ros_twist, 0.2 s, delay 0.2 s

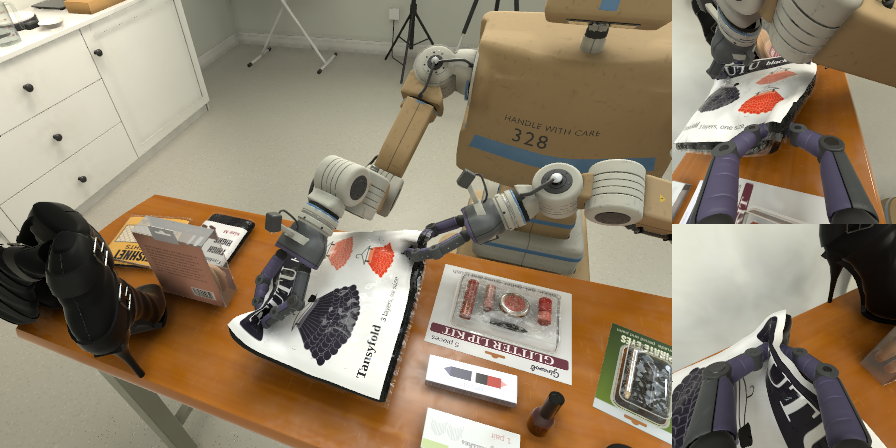R 678 -410 83, 81 -28 -52, -43 -88 -20, 1, tips 0 -20 144, 0 -3 142. L 482 -229 84, 34 -83 -44, -92 -20 -33, 0, tips 0 2 144, 0 -15 143. Camera 969 -143 595, -67 -30 -68, -36 93 -7

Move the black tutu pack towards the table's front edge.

right_twist: {linear: {x: -0.003, y: 0.001, z: 0.014}, angular: {x: 0.04, y: -0.02, z: -0.02}}
right_gripper: {position: 0.000}
right_thumb: {thumb_x: 0.000, thumb_y: 0.008, thumb_z: 0.001}
right_index: {index_x: 0.000, index_y: -0.007, index_z: -0.002}
left_twist: {linear: {x: 0.000, y: -0.001, z: 0.012}, angular: {x: -0.01, y: -0.04, z: -0.06}}
left_gripper: {position: 0.000}
left_thumb: {thumb_x: 0.000, thumb_y: 0.000, thumb_z: 0.000}
left_index: {index_x: 0.000, index_y: 0.000, index_z: 0.000}
